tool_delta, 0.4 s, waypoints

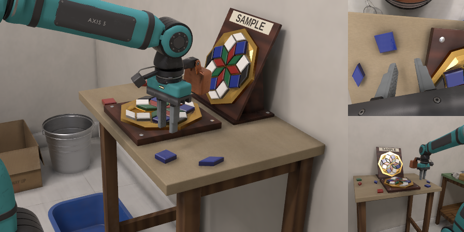R -8 510 1119, -2 100 0, -70 -1 71, 31. Camera 579, 1 40 92, 100 -1 0

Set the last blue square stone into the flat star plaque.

R538466515501499502500
